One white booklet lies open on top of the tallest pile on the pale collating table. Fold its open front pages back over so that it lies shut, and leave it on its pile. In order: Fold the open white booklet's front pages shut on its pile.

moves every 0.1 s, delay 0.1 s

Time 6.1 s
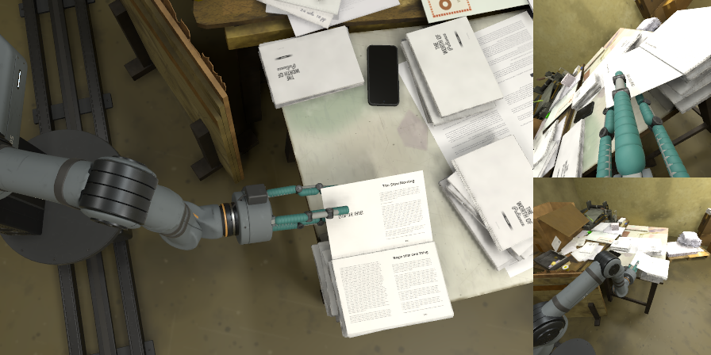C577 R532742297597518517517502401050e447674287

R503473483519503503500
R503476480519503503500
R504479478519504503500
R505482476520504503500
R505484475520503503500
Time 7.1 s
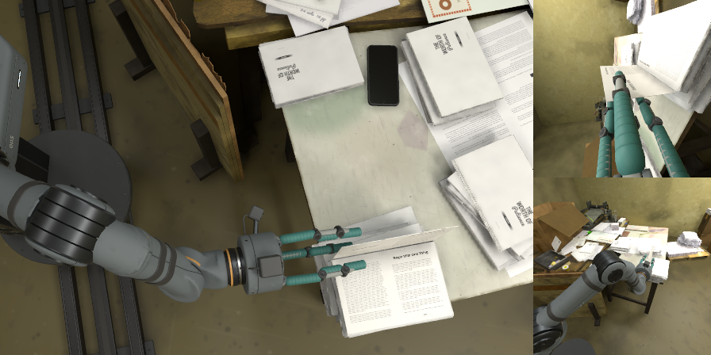C577 R536725274597518517501566425050e436662274

R504503474519504503500
R503505476519504503500
R503508478519504504500
R503510479520504504500
R503511480519504503500
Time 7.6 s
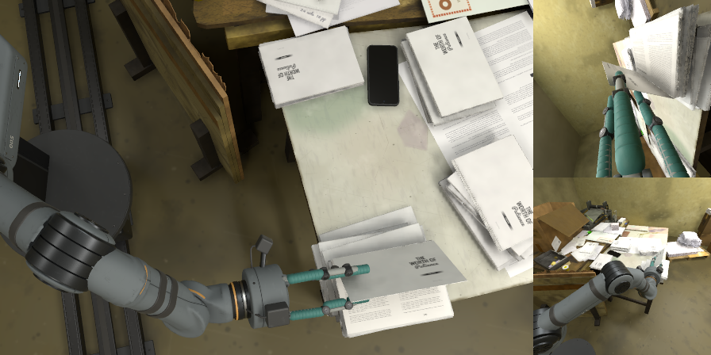C577 R539727260597518518491589456050e434669266

R503512481519504503500
R503514483519503503500
R502514486519503503500
R502514488519504503500
R502512491519504503500
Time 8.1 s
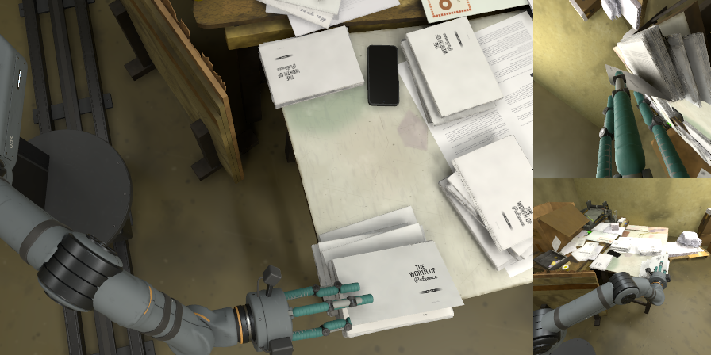C577 R540734251597518518484598491050e434679260

R501512492519504504500
R500510494519504504500
R501508495518504503500
R501505498512502502500
hold
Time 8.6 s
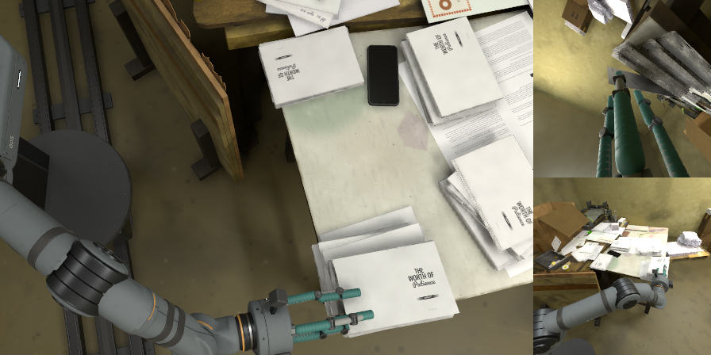C577 R541740247597518517478594525050e434686258

hold
hold
R491501497499501499500
R482501494
R473500491500500499500
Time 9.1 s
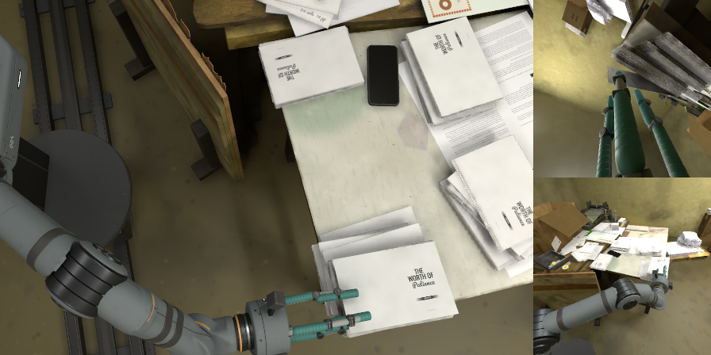C577 R539740246597518517478594526050e434686258

R469498491500499499540
R465495492500499500540
R463488493500499500540
R464477494500499500540
R468469494500500500540
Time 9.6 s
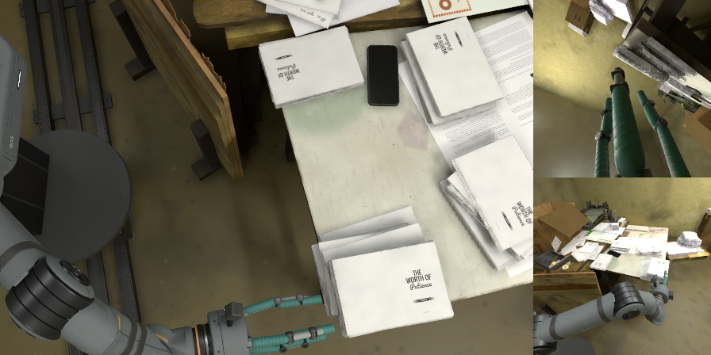C577 R521737242597517517479594526070e425677251

R477468497500499500540
R486472499500499500540
R494483500500499500536
hold
R500500500
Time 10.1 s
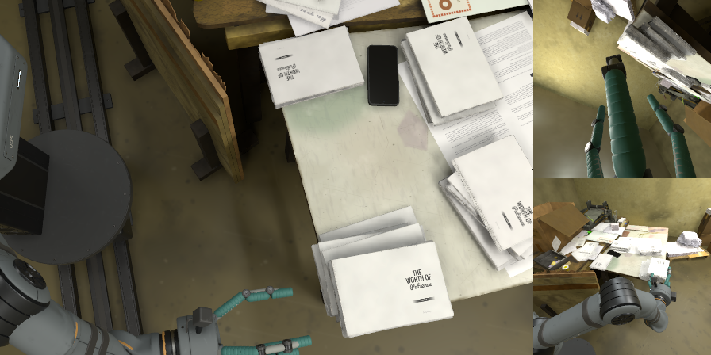C577 R512723241597517517479594526114e416663251

hold
hold
hold
hold
R500500500
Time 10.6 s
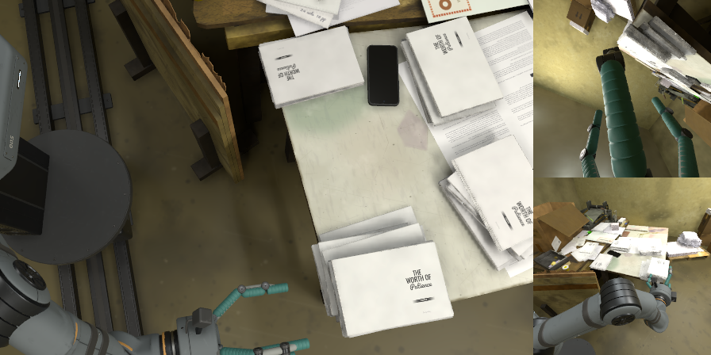C577 R512724240597517517479594526128e416663250

hold
hold
hold
hold
